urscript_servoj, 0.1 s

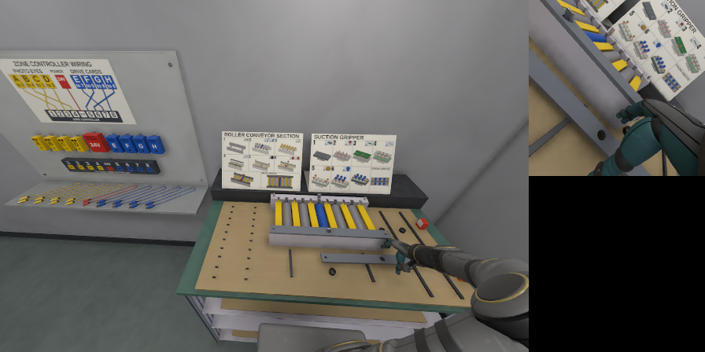R joints 81 29 32 112 37 26 -88, 394 -283 78, 0 0 -100, 100 3 0, 81, tips 12 -10 103, 18 88 105, 3 88 106. Torso joints 578. Base. Camera 26 163 715, 80 5 -60, 6 -100 0
servoj([1.4072, 0.5030, 0.5603, 1.9609, 0.6481, 0.4479, -1.5340])
rq_move(0)
set_thumb([0.012, -0.010, 0.103])
set_index([0.018, 0.088, 0.105])
set_middle([0.003, 0.088, 0.106])
set_torso([0.578])
set_base([0.000, 0.000, 0.0000])

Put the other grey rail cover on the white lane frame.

servoj([1.4111, 0.5536, 0.5668, 1.9608, 0.6532, 0.4066, -1.5675])
set_thumb([0.012, -0.010, 0.104])
set_middle([0.003, 0.088, 0.105])
